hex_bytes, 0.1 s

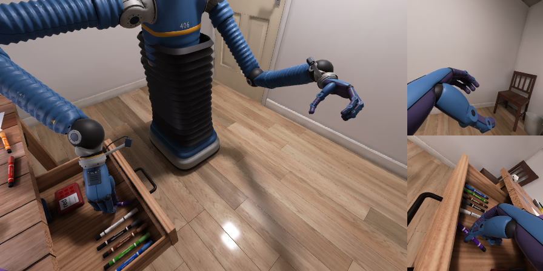R -281 568 301, -2 100 4, 26 4 -97, 0, tips 17 33 144, 15 57 142, 7 35 81, -9 32 71. L 402 367 508, -54 40 -74, -63 38 67, 77, tips 15 6 142, 23 -86 142, 6 -86 142, -10 -86 137. Camera 583, 0 68 73, 100 0 0

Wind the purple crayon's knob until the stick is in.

800800800800800800FFF8078407FF80C7B97E77FF8067E68008007DF8307CB83F87575790674C7FF7DE80780082980080082D80080082D800
